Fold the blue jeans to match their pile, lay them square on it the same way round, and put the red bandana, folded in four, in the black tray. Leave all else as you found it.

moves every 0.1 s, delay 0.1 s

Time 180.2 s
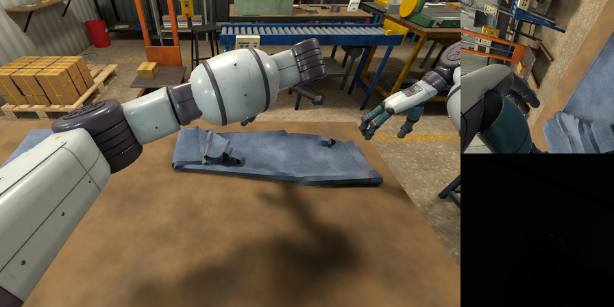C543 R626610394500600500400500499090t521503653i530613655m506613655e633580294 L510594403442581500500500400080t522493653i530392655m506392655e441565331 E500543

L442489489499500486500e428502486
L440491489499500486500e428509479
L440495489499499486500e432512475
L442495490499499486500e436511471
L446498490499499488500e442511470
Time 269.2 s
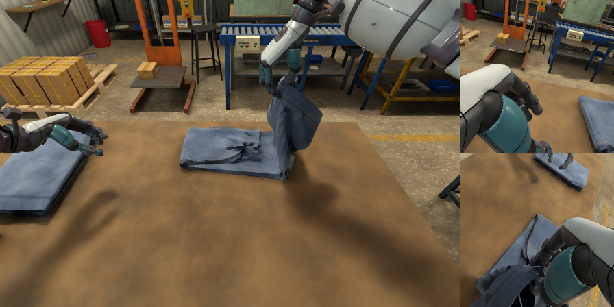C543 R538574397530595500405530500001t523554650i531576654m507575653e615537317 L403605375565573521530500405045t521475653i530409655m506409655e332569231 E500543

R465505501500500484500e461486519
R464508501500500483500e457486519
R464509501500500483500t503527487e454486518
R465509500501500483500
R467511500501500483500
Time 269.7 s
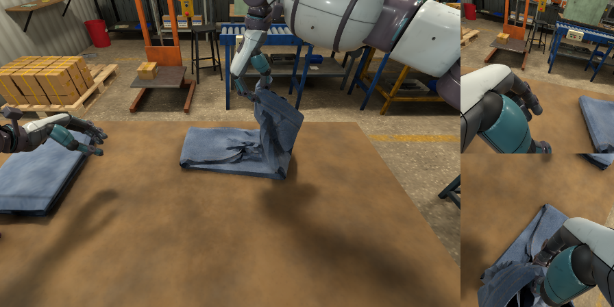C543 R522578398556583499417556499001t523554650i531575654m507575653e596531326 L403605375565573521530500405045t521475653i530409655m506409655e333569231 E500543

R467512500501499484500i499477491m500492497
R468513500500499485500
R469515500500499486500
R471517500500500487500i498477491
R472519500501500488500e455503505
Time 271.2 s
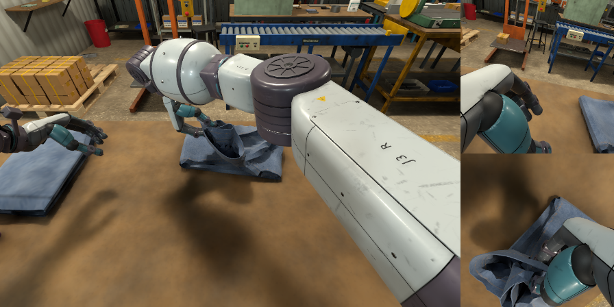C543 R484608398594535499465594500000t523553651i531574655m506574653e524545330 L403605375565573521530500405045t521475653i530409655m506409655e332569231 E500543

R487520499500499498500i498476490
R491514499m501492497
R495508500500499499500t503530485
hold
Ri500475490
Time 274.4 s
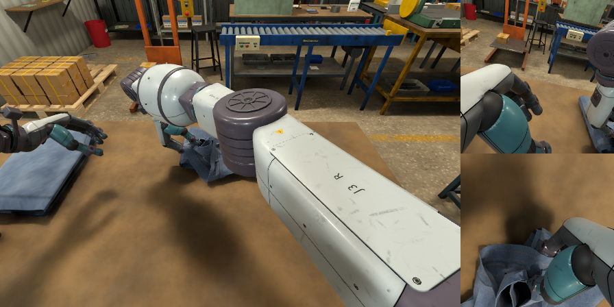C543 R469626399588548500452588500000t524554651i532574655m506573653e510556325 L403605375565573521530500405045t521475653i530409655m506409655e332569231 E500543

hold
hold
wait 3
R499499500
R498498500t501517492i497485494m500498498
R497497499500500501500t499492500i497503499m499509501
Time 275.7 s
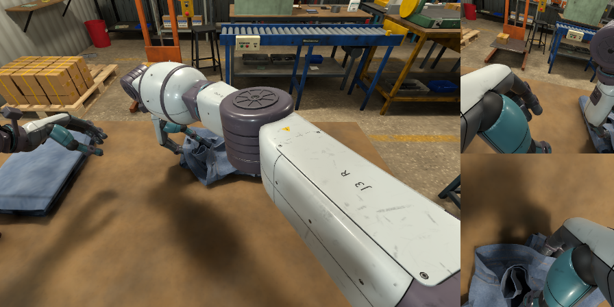C543 R468626399585552501448585500044t521526653i530591655m506591655e512556326 L403605375565573521530500405045t521475653i530409655m506409655e332569231 E500543

R498497500
R498497500500500501500i500500501
R498498500500500501500t500503500i500503501m500499500
R498498500500500502500t500508499i500497500m500497499
Rt499500500i500499500m500499500
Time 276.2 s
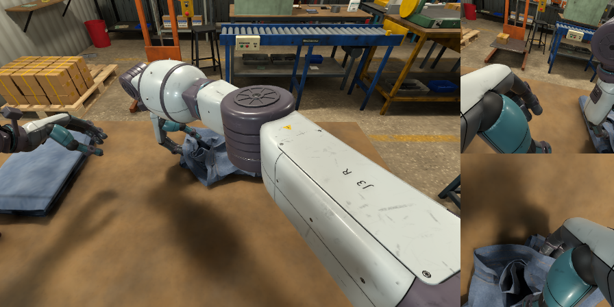C543 R467625399585553501447585500049t522525653i530597655m506591655e512555326 L403605375565573521530500405045t521475653i530409655m506409655e332569231 E500543

Rt500498500i500495500
Ri500495500
hold
Ri500497500
Ri500498500
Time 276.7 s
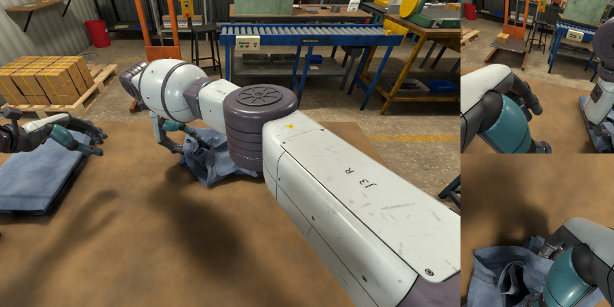C543 R466624399584554501446584500045t521526653i530592654m506590655e513555326 L403605375565573521530500405045t521475653i530409655m506409655e333569231 E500543

R494499500500500501500
R484498498500500503500i500498500
R473495497499500506500
R465493495499500509500
R469489495500500511500
R481485495500500513500i500501500
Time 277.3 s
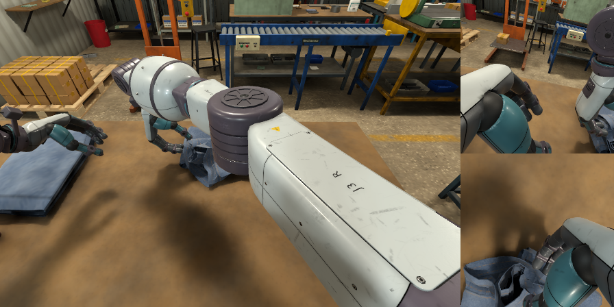C543 R457623398580561500440580499044t521525653i530590655m506590655e505554323 L403605375565573521530500405045t521475653i530409655m506409655e333569231 E500543

R494477496500500515500
R500470495500500516500e555489519
R502465494500501517500e555488517
R502464494500501517500e551488514
R503467495499501516500e546489510
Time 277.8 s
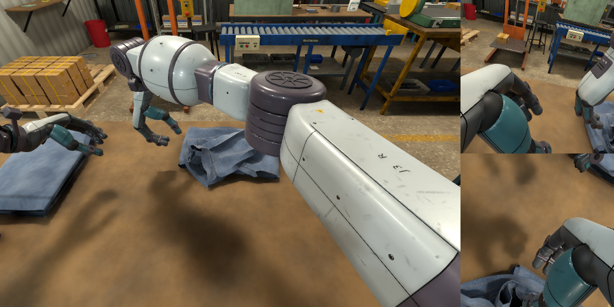C543 R450612395562578501422562499045t521525653i530590655m506590655e524550330 L403605375565573521530500405045t521475653i530409655m506409655e332569231 E500543

R506472495499502514500
R513475495500505513500
R522478495500506512500
R533478496501507511500
R542479496501507510500e563502499
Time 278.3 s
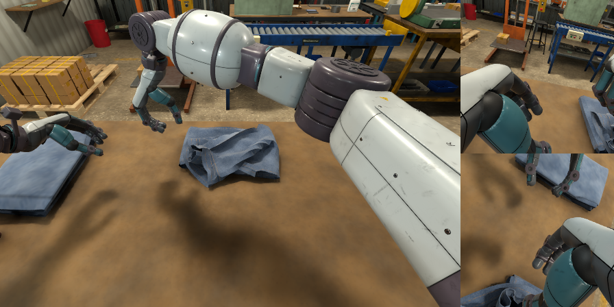C543 R454598392542591499409542504045t521525653i530590655m506590655e548547334 L403605375565573521530500405045t521475653i530409655m506409655e333569231 E500543

R550480496501507510500e569502495
R556481496500507510500e571505490
R560484496500507510500e572508485
R561486497500507510500e569510481
R560490496500507510500e565512478
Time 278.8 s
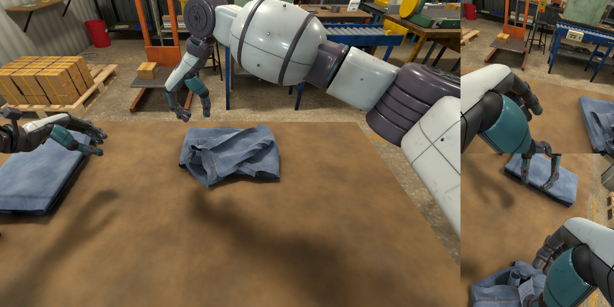C543 R478588390525597498404525516045t521525653i530590655m506590655e582549331 L403605375565573521530500405045t521475653i530409655m506409655e332569231 E500543

R557493496500507510500e561513475
R554496497499508509500e555511474
R550499497498509507500e547509475
R547500497497510505500e539508477
R546501497496510504500e536505477
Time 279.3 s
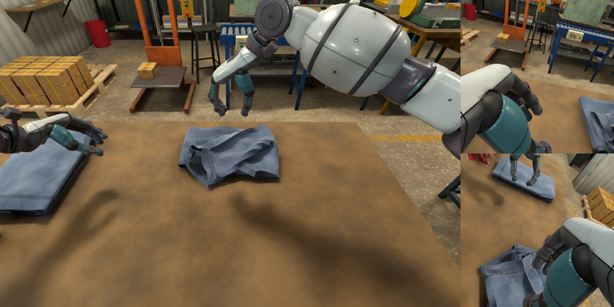C543 R505585388508600496405509529045t521525653i530590655m506590655e611555318 L403605375565573521530500405045t521475653i530409655m506409655e332569231 E500543

R547501498496510504500e535503476
R547501498496510504500e534503475
R547501498496511504500e532503474
R547502498496511504500e530504474
R547502498496510504500e530503472
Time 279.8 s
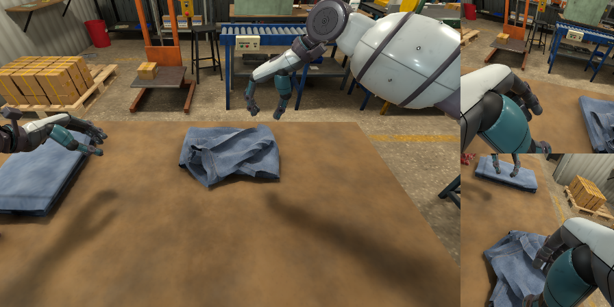C543 R528585387499599489411504546045t521525653i530590655m506590655e629557306 L403605375565573521530500405045t521475653i530409655m506409655e332569231 E500543

R547503497496510504500e528501473
R548502498496510504500
R548504498496511504500
R549505498496511504500
R548505498496510504500
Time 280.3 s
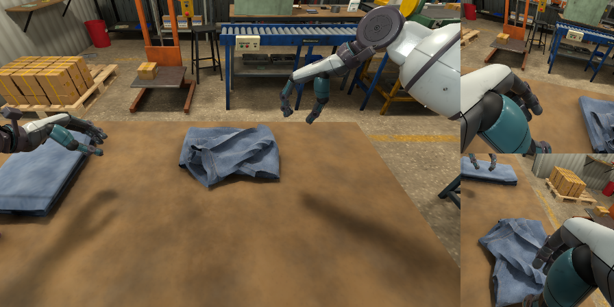C543 R552586385489598484421501561045t521525653i530590655m506590655e644558292 L403605375565573521530500405045t521475653i530409655m506409655e332569231 E500543

R547506498497510504500e521499472
R544506498497509504500e519497474
R538507498497508503500e515497478
R530506499498506502500
R519503500499504501500
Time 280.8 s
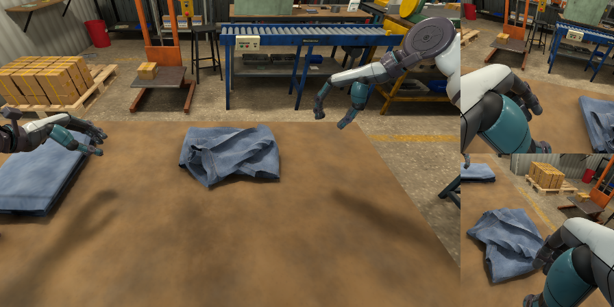C543 R574589384479596481432500573045t521525653i530590655m506590655e653558278 L403605375565573521530500405045t521475653i530409655m506409655e332569232 E500543

R508502500499502501500
R501500500
hold
hold
L508500498500499502500t500501500i500499500m500499500
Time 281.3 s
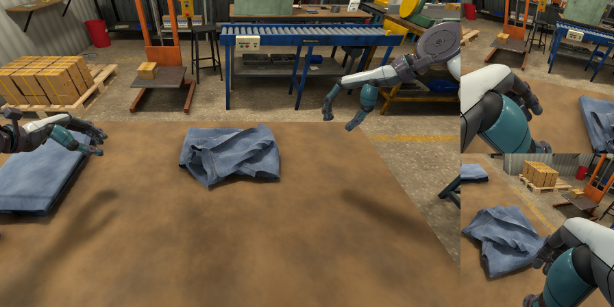C543 R579590384477595481435500576045t521525653i530590655m506590655e655558275 L403605375565573521530500405045t521475653i530409655m506409655e333569231 E500543

L517500495499498504500t500505500i500495500m500495500
L528500492499497507500
L535499491499497509500
L541500491499497511500
L544500492499496512500
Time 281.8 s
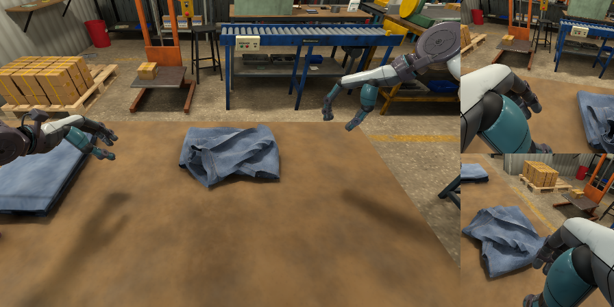C543 R579590384477595481435500576045t521525653i530590655m506590655e655558276 L414605372556580522534502406055t521479653i530404655m506404655e334573234 E500543

L545500493498496512500
L544500494498496512500
L544501495498497512500
L544502495499497512500
L543502496499496512500e533526546
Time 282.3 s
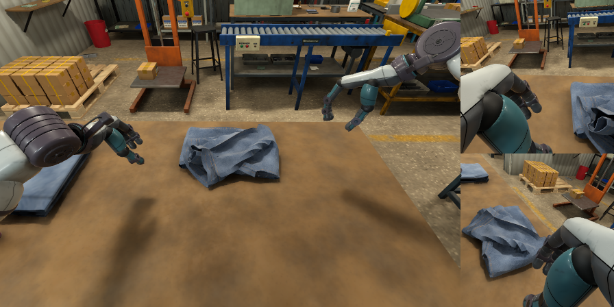C543 R579590384477595481435500576045t521525653i530590655m506590655e655558276 L435606369538590524540508408055t521480653i530404655m506404655e345590250 E500543

L543502497498496512500e536523548
L543503498498496513500e540520550
L543504499498496513500
L544506501498496512500
L546508502498496511500
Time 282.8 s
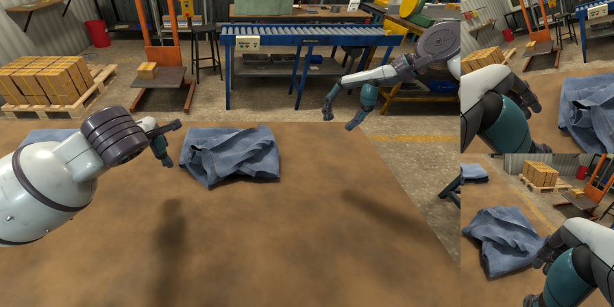C543 R579590384477595481435500576045t521525653i530590655m506590655e655558276 L455607368517596524544515412055t521480653i530404655m506404655e363602273 E500543

L548513504498495511500e553513544
L548517505498494511500e554510541
L545521506498494511500e552509535
L540524506498495510500e548508528
L529526507499496509500e537507519
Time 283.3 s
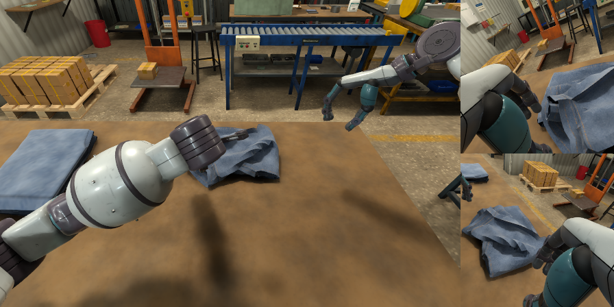C543 R579590384477595481435500576045t521525653i530590655m506590655e655558275 L477615370497597522550521416055t521480653i530404655m506404655e389608294 E500543

L519527506499496508500e520491519
L509530505499497505500e506488513
L503531506500499502500e499496503
L501531503e499508494
L500523503e499508493
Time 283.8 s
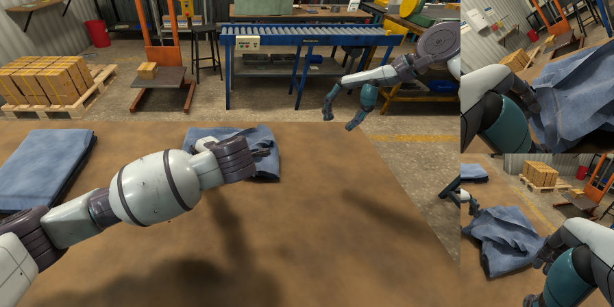C543 R579590384477595481435500576045t521525653i530590655m506590655e655558275 L484630373487597521552525418055t521480653i530404655m506404655e399607301 E500543

L500513502e499504495
L500506500
hold
hold
hold
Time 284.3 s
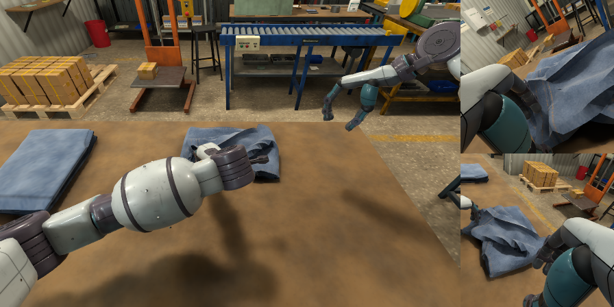C543 R579590384477595481435500576045t521525653i530590655m506590655e655558275 L484635374487597521551525418055t521480653i530404655m506404655e399609299 E500543

Le498495504
Le495485509
Le492476514
Le492471515
Le493471515
Le494470515
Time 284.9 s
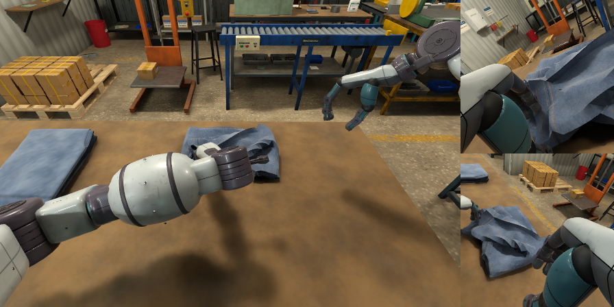C543 R579590384477595481435500576045t521525653i530590655m506590655e655558275 L484635374487597521551525418055t521480653i530404655m506404655e396601304 E500543

Le495471515
Le496470514
Le498476511
hold
hold
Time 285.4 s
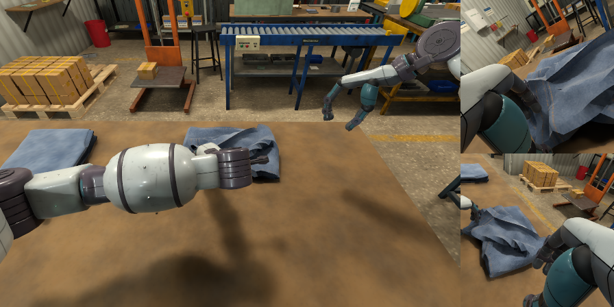C543 R579590384477595481435500576045t521525653i530590655m506590655e655558275 L484635374487597522551525418055t521480653i530404655m506404655e394587311 E500543

hold
hold
hold
hold
L501503501
L502505501
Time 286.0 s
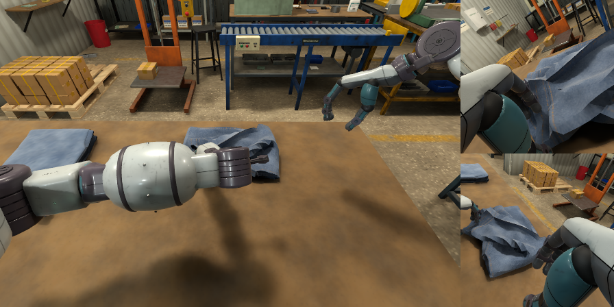C543 R579590384477595481435500576045t521525653i530590655m506590655e655558275 L484635374487597521551524418055t521480653i530404655m506404655e394586311 E500543

L502506501
L502505501
L502506501
L502506501
L502506501
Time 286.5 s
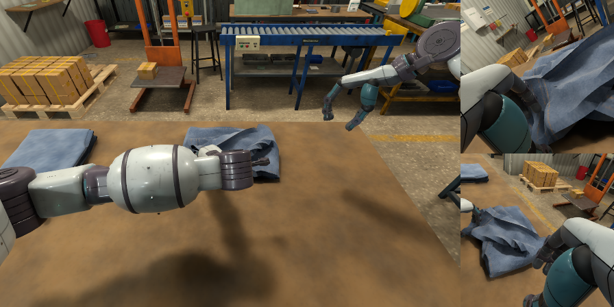C543 R579590384477595481435500576045t521525653i530590655m506590655e655558275 L485638374487597521551524418055t521480653i530404655m506404655e395588311 E500543

L502505501
L502506501
hold
L501503500
hold
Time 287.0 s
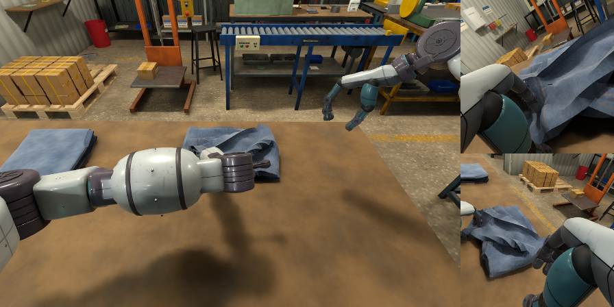C543 R579590384477595481435500576045t521525653i530590655m506590655e655558275 L486640375487597521551524418055t521479653i530404655m506404655e396589311 E500543

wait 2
Lt501498500i500501500m500501500
Lt501495500i500504500m500504500
L499501501499500500500t501494500i500506500m500505500
L499501501498500499500t500495500i500506500m500505500
L499501501498500499500t500496500i500506500m500505500
L500501501498500499500t500497500i500506500m500505500
L500501501498500499500t500497500i500506500m500505500
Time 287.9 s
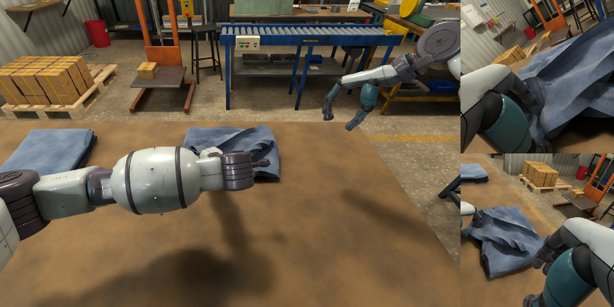C543 R579590384477595481435500576045t521525653i530590655m506590655e655558275 L486641375488597519552522417042t522473653i530411655m506410655e396589310 E500543

Lt500496500i500506500m500505500e498496501
L499501500499501499500t500496500i500506500m500505500
L499501500498501499500t500496500i500507500m500505500
L499501500498500499500t500496500i500507500m500505500
L500501501498500499500t499496500i500507500m500505500
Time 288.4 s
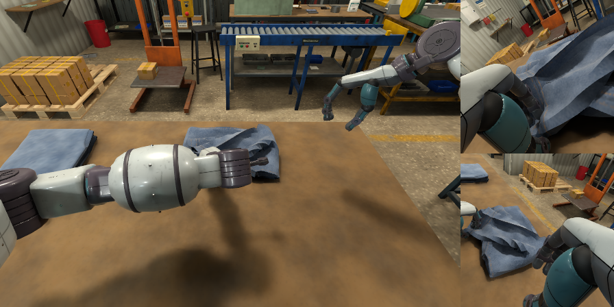C543 R579590384477595481435500576045t521525653i530590655m506590655e655558275 L486641375490598516551519416029t522468653i530419655m506418655e395588311 E500543

L500501501498500499500t499495500i500507500m500505500
L500501500498500498500t500495500i500507500m500505500
L500501500t500495500i500508499m500506500
L500501500498500499500t500495500i500508499m500506500
L500501501498500499500t500495500i500508499m500506500
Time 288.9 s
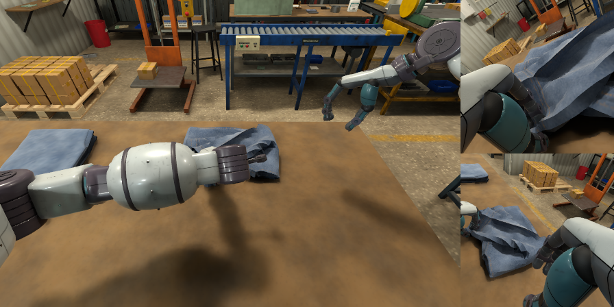C543 R579590384477595481435500576045t521525653i530590655m506590655e655558275 L486642375492599513552515416014t521462653i530429655m506426655e394589310 E500543

L500501501498500499500t500494500i500506500m500506500
L499501501498500499500t500494500i500506499m500506500
L499501501498500499500t500493500m500506500
L499502500t500492499m500506499
L500502500499500499500t501490497i499508497m500503498
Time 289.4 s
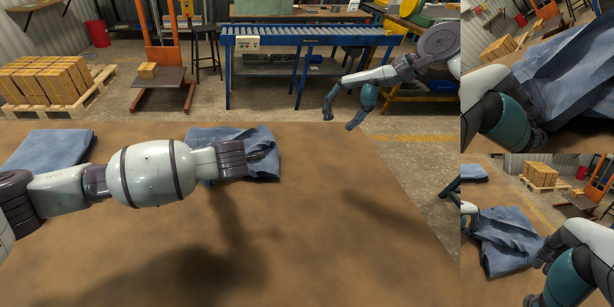C543 R579590384477595481435500576045t521525653i530590655m506590655e655558276 L486642375494599510552511415002t521457654i530436655m506434655e394589310 E500543

Lt502475491i498518493m501508495
Lt504463484i498527488m501512493
Lt505460482i499529486m501513493
hold
hold
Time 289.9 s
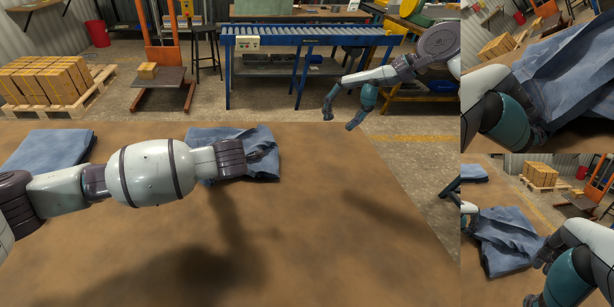C543 R579590384477595481435500576045t521525653i530590655m506590655e655558276 L486642375495599509552510415000t521455654i529437655m506437654e394589310 E500543

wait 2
L498497500499501500500
L496492500499503500500
L494486501498504499500
L493483500497505498500
L490481500496506498500e484485497
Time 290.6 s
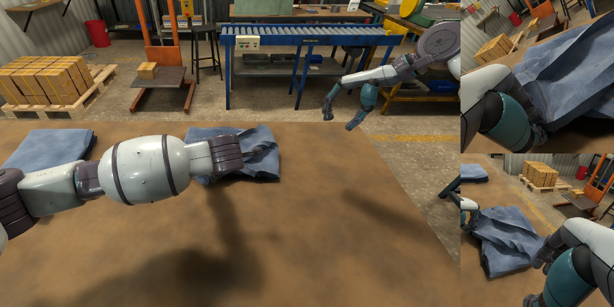C543 R579590384477595481435500576045t521525653i530590655m506590655e655558275 L484638375496600507549508413000t521455654i529436655m506437654e392587309 E500543

L489482500496506498500e482484496
L487485502496506498500
L487491501496507498500
L485496500497508499500
R500500500 L485499500499509499500
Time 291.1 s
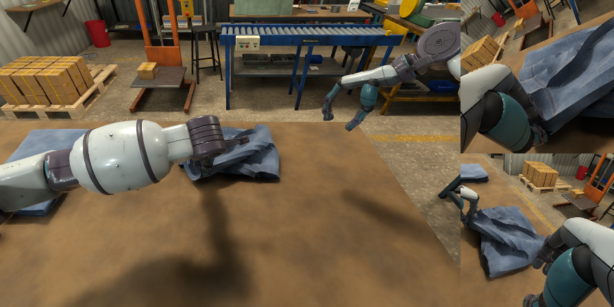C543 R579590384477595481435500576045t521525653i530590655m506590655e655558275 L479632375499600500539501408000t521455654i529436655m506437654e383581307 E500543

L484500500500510499500
L483500500500511500500
L481499500500511500500
L480500500500511500500e475489483
L479500500500511499500e475489482
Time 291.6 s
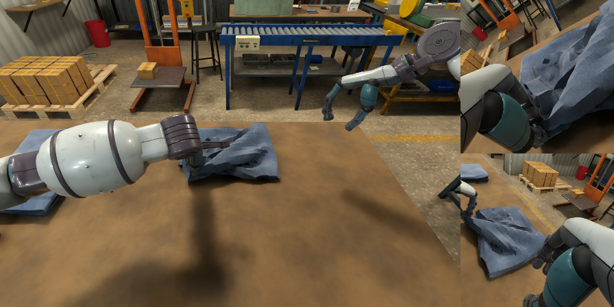C543 R579590384477595481435500576045t521525653i530590655m506590655e655558275 L470631375499600500521500402000t521455654i529436655m506437654e373578300 E500543

L479500500500511499500e476490481
L478500501500510499500e478491481
L479500501500509499500
L482500500500507500500
L487500500500505500500
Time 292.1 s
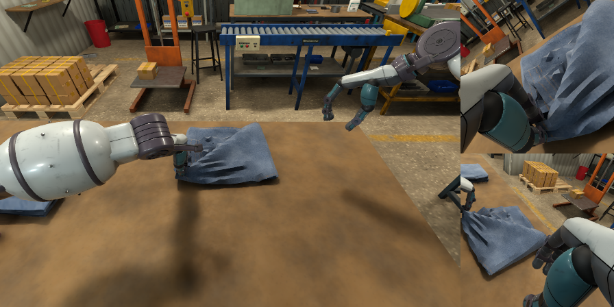C543 R579590384477595481435500576045t521525653i530590655m506590655e655558275 L460631376500600500504500400000t521455654i529436655m506437654e362573291 E500543

L493500500500503500500
hold
hold
hold
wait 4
L502505501
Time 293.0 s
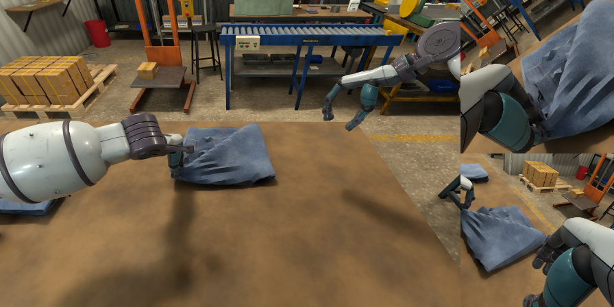C543 R579590384477595481435500576045t521525653i530590655m506590655e655558275 L457631376499600500501500400000t521455654i529436655m506437654e359572288 E500543

L504511502500501499500
L505514502
L504513502
L503509501
hold
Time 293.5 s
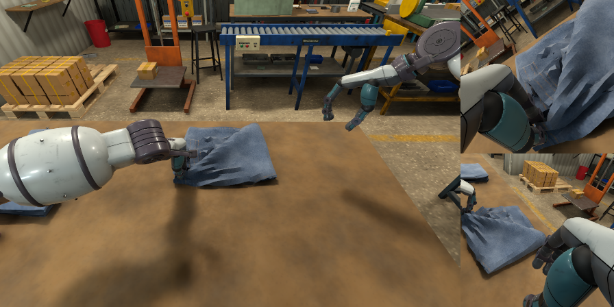C543 R579590384477595481435500576045t521525653i530590655m506590655e655558275 L459636376500600500500500400000t521455654i529436655m506437654e360574289 E500543

L500500500500500500500
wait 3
Lt504465485i499524489m501508495
Lt502485494i500501499m500495499
Lt500509499i500483500m500481501
Lt500518500i500477500m500476501
Lt500523500i500477498m500477500
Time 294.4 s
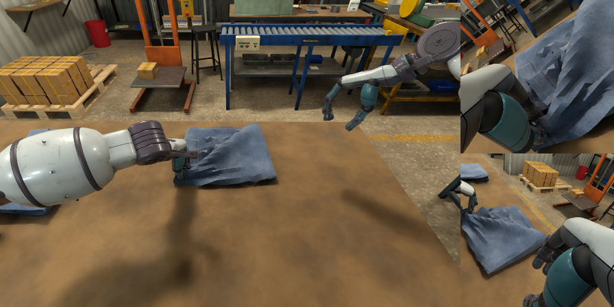C543 R579590384477595481435500576045t521525653i530590655m506590655e655558275 L459637377500600500500500400001t521453652i530432656m506431654e360575289 E500543

Lt500514501i500486499m500489500
Lt500504500i500496499m500497500
hold
hold
Lm500501500
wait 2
L499492499
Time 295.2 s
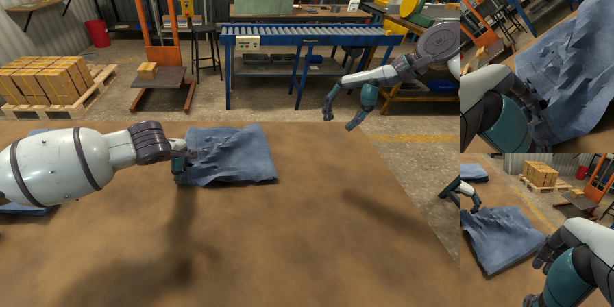C543 R579590384477595481435500576045t521525653i530590655m506590655e655558275 L459637377500600500500500400041t521473653i530411654m506412654e360575289 E500543

L498483497e496489500
L496472496
L493468495
L489468496500498497500
L485471498500497494500
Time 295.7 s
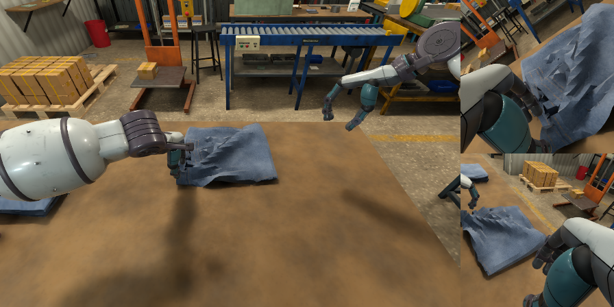C543 R579590384477595481435500576045t521525653i530590655m506590655e655558275 L458627375500600501500501400041t521473653i530411654m506412654e358570288 E500543

L478475499500496489500
L473478501500495486500e474486469
L467481501501494484500
L466483501501494484500
L466487501501494484500
